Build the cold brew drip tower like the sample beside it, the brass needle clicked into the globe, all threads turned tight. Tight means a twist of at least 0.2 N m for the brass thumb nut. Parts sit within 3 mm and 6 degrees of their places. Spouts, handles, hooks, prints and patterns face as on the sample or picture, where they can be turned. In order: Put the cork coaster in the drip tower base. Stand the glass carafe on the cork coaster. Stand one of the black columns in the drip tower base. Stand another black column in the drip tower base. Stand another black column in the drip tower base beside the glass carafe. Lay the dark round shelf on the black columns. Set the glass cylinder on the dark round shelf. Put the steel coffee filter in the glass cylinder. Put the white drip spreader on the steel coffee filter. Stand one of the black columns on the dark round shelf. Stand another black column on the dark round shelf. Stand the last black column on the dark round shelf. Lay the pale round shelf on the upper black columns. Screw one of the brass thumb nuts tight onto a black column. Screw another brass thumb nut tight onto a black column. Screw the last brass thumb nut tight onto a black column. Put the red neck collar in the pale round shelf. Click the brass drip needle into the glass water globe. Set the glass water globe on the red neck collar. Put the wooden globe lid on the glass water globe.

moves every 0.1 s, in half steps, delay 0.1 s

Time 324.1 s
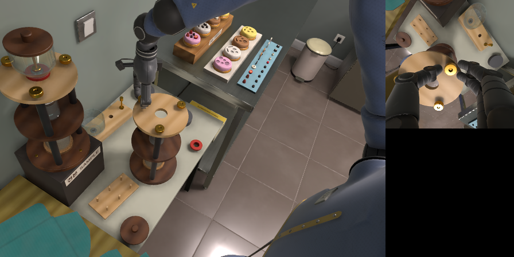C550 R490676426499600501472499596033t500472676i515528679m485528678e592532417

R500498497500478500500
hold
hold
R501498499500504500500t500503501i500495500m500496500e497512519
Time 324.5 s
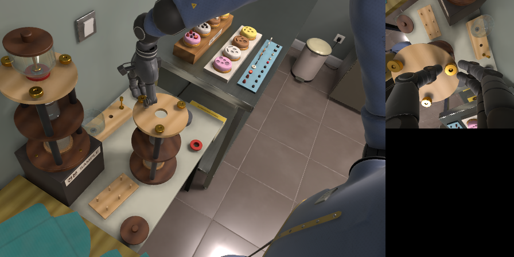C550 R490676426499600501451499587033t500472676i515528679m485528678e592532416

R501498499500506500500t500504501i500494500m500495500e499516528
Rt500505500i500494500m500495500e498516526
R500496497500504500500t500506500i500494500m500494500e497516521
R498496496500506500500t500506500i500494500m500495500e496516523
